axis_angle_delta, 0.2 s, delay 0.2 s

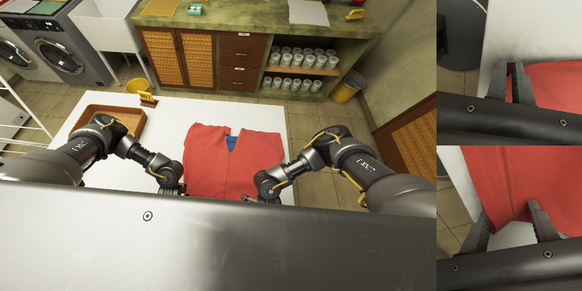R 237 -186 21, 13 -10 -99, 99 0 13, 50. L 229 182 32, 9 0 -100, 100 -1 9, 9. Base. Head 5 62. Camera 114 5 816, 47 4 -88, 9 -100 0

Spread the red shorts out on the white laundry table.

right position: -0.2 -0.1 2.1; gripper: 5.7
left position: 0.0 0.0 0.0; gripper: 0.5
base: 0.0 0.0 0.0
head: -0.1 0.0
